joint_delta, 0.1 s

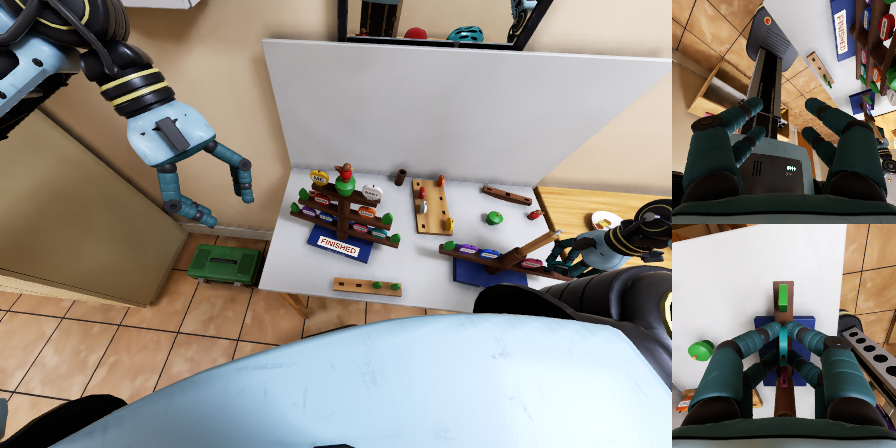R joints 93 131 -112 104 -97 71 4, 164 -607 125, 1 0 -100, -88 48 0, 1, tips 19 -9 130, 19 8 131, -19 8 131, -19 -9 131. L joints 92 42 -70 108 -56 105 15, 343 96 390, -37 -20 -91, 48 -88 0, 43, tips 19 29 131, 19 -30 131, -19 -30 131, -19 29 131. Torso joints 778. Base. Head -14 60. Camera 116 -18 662, 48 -12 -87, -24 -97 0

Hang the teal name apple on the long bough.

R501496484493497484500499t500523487i500463472m500464473r500536474 L500500500500500500500501i500500500m500501500r500500500 B500500500
